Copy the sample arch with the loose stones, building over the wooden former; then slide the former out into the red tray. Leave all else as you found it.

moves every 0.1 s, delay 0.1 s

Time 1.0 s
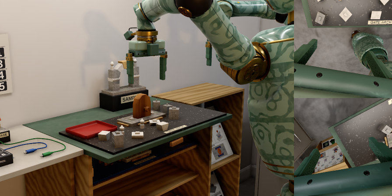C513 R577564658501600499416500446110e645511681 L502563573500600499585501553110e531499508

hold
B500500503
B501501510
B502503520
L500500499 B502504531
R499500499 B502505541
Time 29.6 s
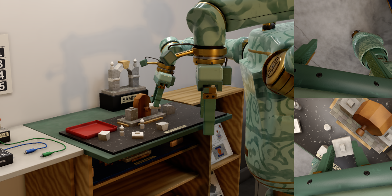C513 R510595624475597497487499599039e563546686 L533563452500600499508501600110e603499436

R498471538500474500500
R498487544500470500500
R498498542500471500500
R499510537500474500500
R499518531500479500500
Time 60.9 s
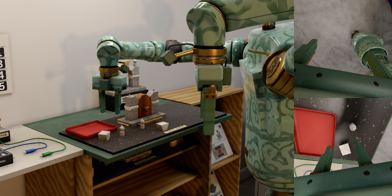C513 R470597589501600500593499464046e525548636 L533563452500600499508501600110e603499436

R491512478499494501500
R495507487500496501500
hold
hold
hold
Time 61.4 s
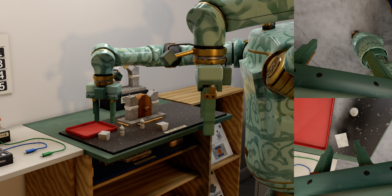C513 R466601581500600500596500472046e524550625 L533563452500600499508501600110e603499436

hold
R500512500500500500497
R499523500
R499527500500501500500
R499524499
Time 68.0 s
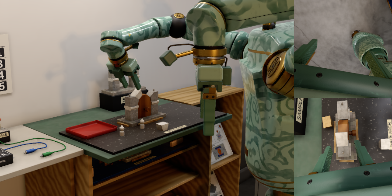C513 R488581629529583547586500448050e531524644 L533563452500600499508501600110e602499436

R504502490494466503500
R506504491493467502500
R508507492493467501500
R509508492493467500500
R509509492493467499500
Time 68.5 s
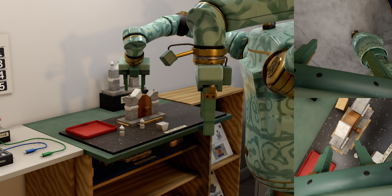C513 R491582625499589546600500501050e537522655 L533563452500600499508501600110e602499436

R510509491493467498500
R511509491494467497500
R511509491494466497500
R511509491495466496500
R512510491495467495500
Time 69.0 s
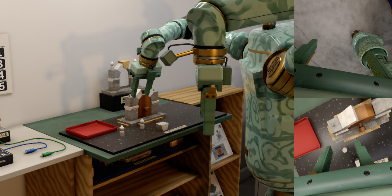C513 R496588619479594525577500564050e543527667 L533563452500600499508501600110e602499436

R513510491496467494500
R513509491496467494500
R514509492497467494500
R514509492498467494500
R514509492499467493500
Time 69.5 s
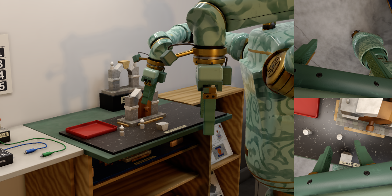C513 R502593615479598507533500594050e549531674 L533563452500600499508501600110e602499436

R514509492499466493500
R515509493500466493500
R515509494501467493500
R514508494502469494500
R513508495502472495500
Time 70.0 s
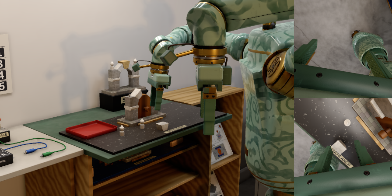C513 R511598611492600497467501595050e550533676 L533563452500600499508501600110e602499436

R511507496502475496500
R510505496503478496500
R508504497503482497500
R506503498502486498500
R504502499501492499500
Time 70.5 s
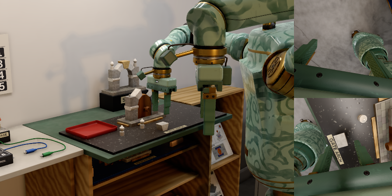C513 R516601609500600499433501574050e548532673 L533563452500600499508501600110e602499436

hold
hold
hold
R501511499
R502523499
R502527499
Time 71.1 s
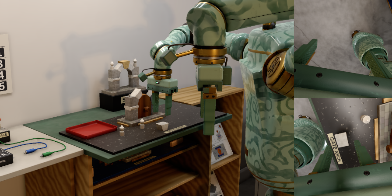C513 R516602609500600500429500571050e547533673 L533563452500600499508501600110e602499436

R501523499
R501518499
R501514500
R501508500
hold
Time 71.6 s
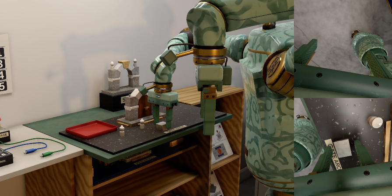C513 R517614608501600500430501571050e545539672 L533563452500600499508501600110e602499436

hold
hold
R500499500500499500472
hold
R501499500500500500500
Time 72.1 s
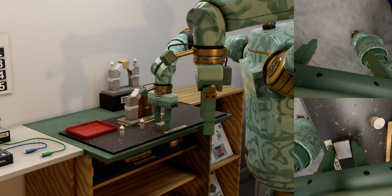C513 R517615608500600500429501570029e545540672 L533563452500600499508501600110e602499436

R501500500
hold
R500500500500500500492
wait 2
R501488500e501490500
R501474501
R500460503499500500500
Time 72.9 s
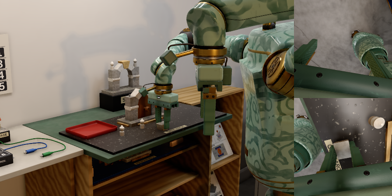C513 R517614608501600500429501571029e545538672 L533563452500600499508501600110e603499436

R497452507497500501500
R493450517494500505500
R489453529491500510500
R485460540487499513500
R483468546485499515500
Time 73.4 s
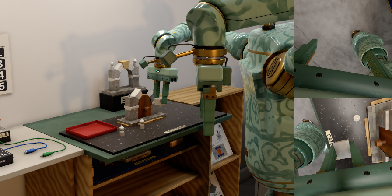C513 R514591615493599491429501570029e557530681 L533563452500600499508500600110e603499436

R482473547484500516500
R482476546485500516500
R484484543487500514500
R486495537488500512500
R490509526491500509500
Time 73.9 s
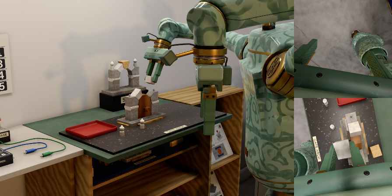C513 R505577638467588465428501569029e584539694 L533563452500600499508500600110e603499436

R494520515495500506500
R498522506
R500518502
R500510500500500500500
hold
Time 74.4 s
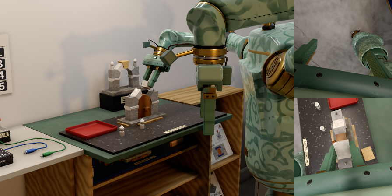C513 R502585646460581458428500569029e591544696 L533563452500600499508501600110e603499437

hold
hold
R501501499
R500503499
R500505499499500500500
R500505499
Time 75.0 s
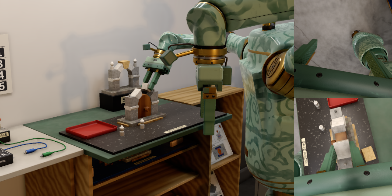C513 R502587646460581457428500569029e591544696 L533563452500600499508501600110e603499437

R501505498
R501504498
R501504499
R501505500
R501505500
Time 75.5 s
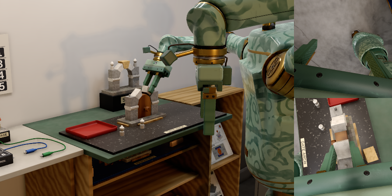C513 R502589645460581457428501569029e591544696 L533563452500600499508501600110e603499437

R500504500
R500502500
hold
hold
R501501500500500500525
hold
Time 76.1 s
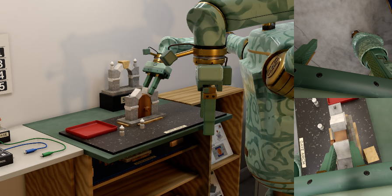C513 R502591645459581457428501569029e591545696 L533563452500600499508501600110e603499437

hold
hold
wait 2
R505490505
R510479512500500499500
R510470521502499498500
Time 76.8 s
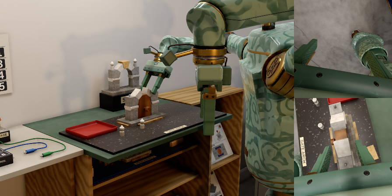C513 R503589646460581457428501569054e592545696 L533563452500600499508501600110e603499437

R504468527505496495500
R488480531510493491500e474485497
R473497530514491489500e454480491
R471517523513491490500e456485489
R478530516510494493500
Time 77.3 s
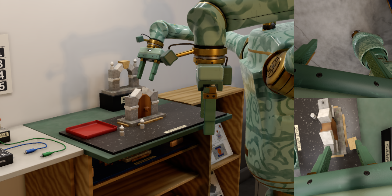C513 R500580659472589464422501563054e585540695 L533563452500600499508501600110e603499436

R488535509506497496500
R495533504503499499500
R499529501
R500523501
R501513500
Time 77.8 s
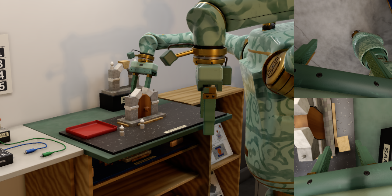C513 R494597663480594471418501558054e576541692 L533563452500600499508501600110e603499436

R501505500
hold
hold
R501506501497500502500
R501512501493500505500
R502516501492501506500
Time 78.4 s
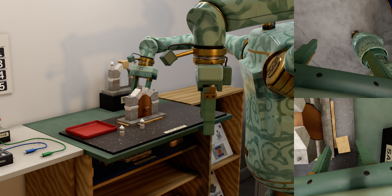C513 R494599663480594471419500558054e576542692 L533563452500600499508501600110e603499436

R502515500492501506500
R502513499493500505500
R501512499494500504500
R501511500496500504500
R500509500497500503500
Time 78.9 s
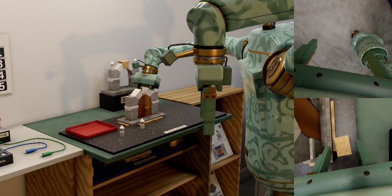C513 R494608663471586459419501559054e581547694 L533563452500600499508501600110e603499436

R500507499
R500506498499500501500
hold
hold
R500499500
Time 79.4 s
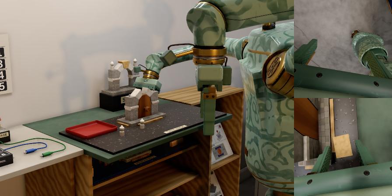C513 R494612663468584456419500559054e582548694 L533563452500600499508501600110e603499436

hold
R500500500500500500472
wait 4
R500499500500500500492
hold
hold
R501488500
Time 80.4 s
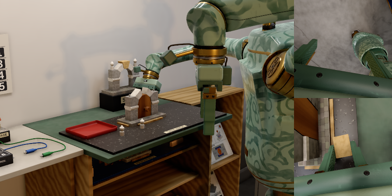C513 R494612663468584456419500559033e582548694 L533563452500600499508501600110e603499436

R501474500
R501459500
R501450500
R500442498
R501440494500501499500e500484500
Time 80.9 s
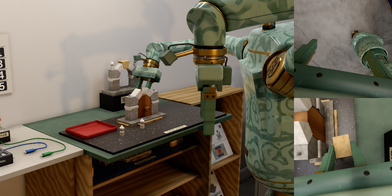C513 R494597663468584456419500559033e584545695 L533563452500600499508501600110e603499436

R503445482500503499500
R505454470500505500500
R506471462500507500500
R506486460499507500500
R505501465499506500500
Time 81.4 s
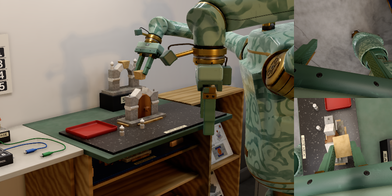C513 R496572652465584459424500564033e583539694 L533563452500600499508501600110e603499437

R504512474499504500500
R503517485
R502517493500501500500
R501510498
hold
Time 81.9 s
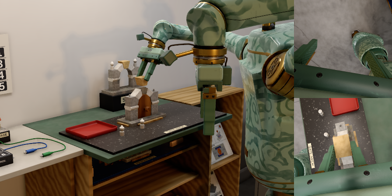C513 R497577641463584461428500569033e582540694 L533563452500600499508501600110e603499437

hold
R500500500
R500502500
R500504500
R500505500
R500505499500499500500
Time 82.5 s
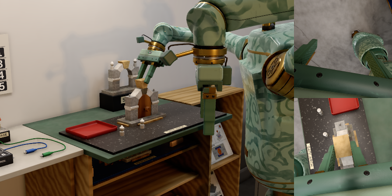C513 R497579640463584461428500570033e582541694 L533563452500600499508501600110e603499437

R500505499
R500505499
R501505500
R501505500
R501505500
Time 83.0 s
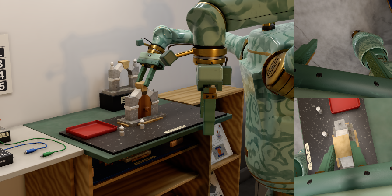C513 R497582640463584461428500569033e582541694 L533563452500600499508501600110e603499437

R500505500
R500505500
R500504500
R501502500
hold
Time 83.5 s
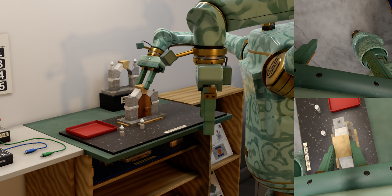C513 R497585640463584461428500569033e582542694 L533563452500600499508501600110e603499437

hold
R500500499500500500517
hold
hold
hold
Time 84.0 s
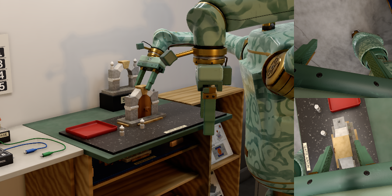C513 R497585640463584461428500569050e582542694 L533563452500600499508501600110e603499437

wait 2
R503487502500499500500
R506474502501496499500
R507471494505488496500e486484495
R506477484510479493500
R503488475513473492500
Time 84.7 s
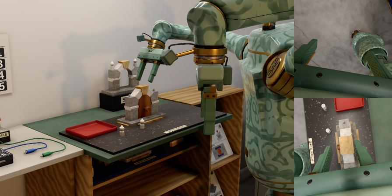C513 R499576639471587461420500560050e581539693 L533563452500600499508501600110e603499437

R501500471515471493500
R500507470516470494500
R499510471516470496500
R497513471516471498500
R496517473516472499500
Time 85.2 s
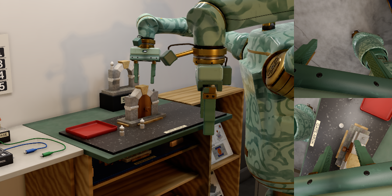C513 R499578624497598478401500511050e560529682 L533563452500600499508501600110e603499437

R497524475514474501500
R497531479512478502500
R498536486508485502500
R499536493504492501500
R500531497
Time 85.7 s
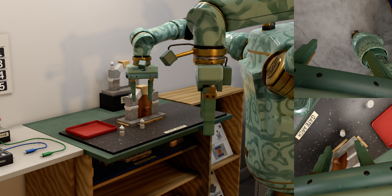C513 R498593614501600499404500473050e545527669 L533563452500600499508501600110e603499437

R500524500
R500514500
hold
hold
hold
R501508500500500500487
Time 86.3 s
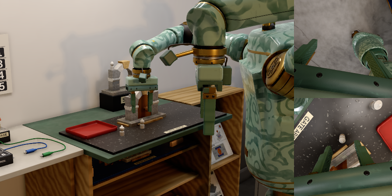C513 R498602614500600499404500472050e543533668 L533563452500600499508501600110e603499437

R501518499
R502522499e497507498
R501520500500500501500e498507499
R501517500
R501516500
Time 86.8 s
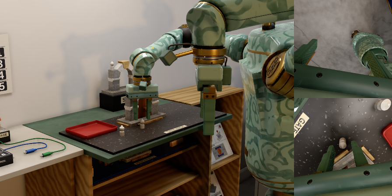C513 R498609613501600500404500472037e542536668 L533563452500600499508501600110e603499436

R500512500
R500509499
hold
R501502500
hold
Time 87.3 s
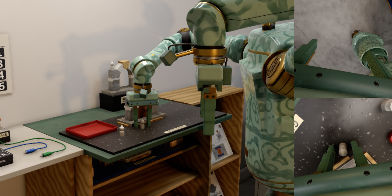C513 R498616613500600500404500472037e541539668 L533563452500600499508501600110e603499436

hold
R500499500500500500472
hold
hold
hold
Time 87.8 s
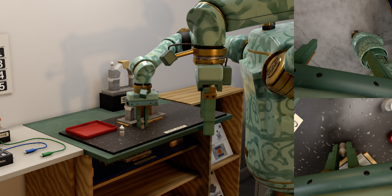C513 R498616613500600500404500472016e541539668 L533563452500600499508501600110e603499437

hold
R501499500500500500493
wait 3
R500488500
R501474500
R501458500
R501449500
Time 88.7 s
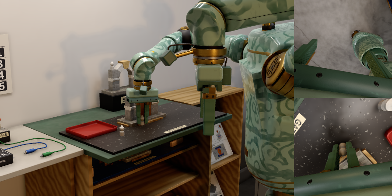C513 R498611613500600499404500472016e542537668 L533563452500600499508501600110e603499437

R501442502500502500500
R503441507500505500500
R507449520500514499500
R510460533500524499500
R512475542500532499500
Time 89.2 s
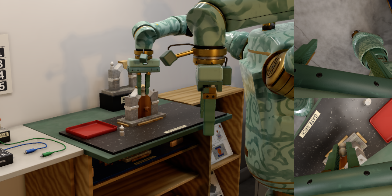C513 R499583617499600499402499481016e548523671 L533563452500600499508501600110e603499437

R513488545500534499500
R513495546501534499500
R513497544501533500500
R511499540501530500500
R510504535500527499500
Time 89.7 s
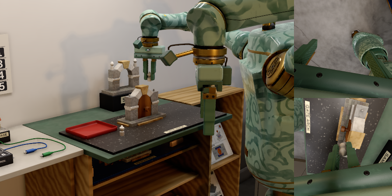C513 R505576639500600500407500538016e563524683 L533563452500600499508501600110e603499436

R508511529500522499500
R507517522501517500500
R505519513501510500500
R502517507500505500500
R500510502500502500500
